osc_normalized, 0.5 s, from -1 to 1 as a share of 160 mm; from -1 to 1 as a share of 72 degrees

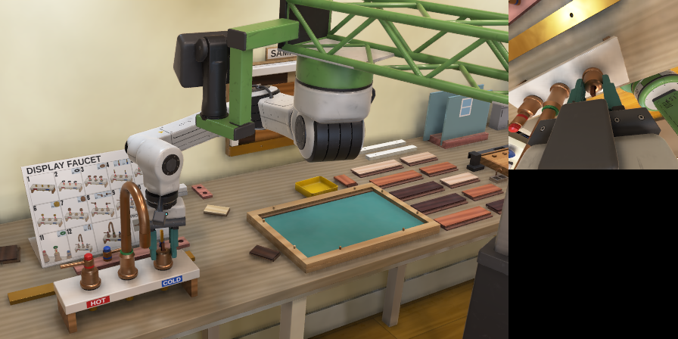R 642 154 904, 0 0 -100, -55 -84 0, 34. Base. Camera -320 948 1670, 60 -68 -41, -74 -67 3

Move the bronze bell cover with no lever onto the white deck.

[-0.001, -0.005, 0.158, 0.000, 0.000, 0.000, 1.00, 0.000, 0.000, 0.000]
